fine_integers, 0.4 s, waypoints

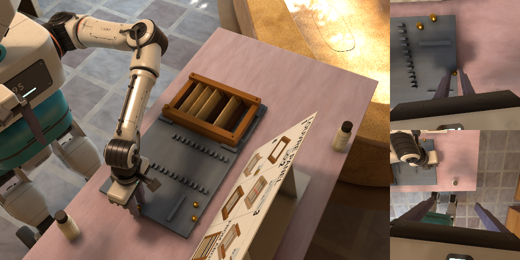R 349 -130 332, 0 0 -100, 0 -100 0, 128. L 488 39 28, 0 0 -100, 27 -96 0, 27. Base. Camera 957 -227 1023, -41 45 -79, 77 64 -3
34916,-12968,33204,31414,-2,-7,12800,48811,3893,2773,-31116,-4294,23,2727,0,0,0

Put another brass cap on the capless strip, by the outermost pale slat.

34969,-12935,33268,31414,-2,-7,12800,48811,3897,3068,-31123,-4299,21,0,-9,1,1
